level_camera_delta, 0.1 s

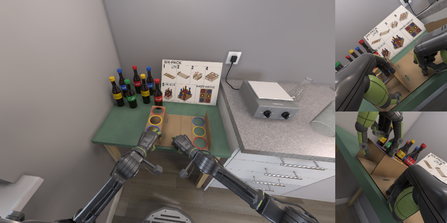R 32 617 360, -34 82 46, -49 -57 66, 0, tips 21 44 80, 17 51 125, 6 43 75, -10 40 66, -22 39 60. L -56 558 347, 19 85 49, -30 53 -79, 45, tips 15 -17 124, 24 -76 125, 6 -77 125, -10 -40 66, -21 -39 60. Base. Head 6 45. Camera 627, 0 70 71, 100 0 0

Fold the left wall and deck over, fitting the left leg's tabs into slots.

R502514498498501498500t501500500i501497498m500500501r500500500l500500500 L500513499498500500499t499499501i500500500m500502500l500500500 B500500500
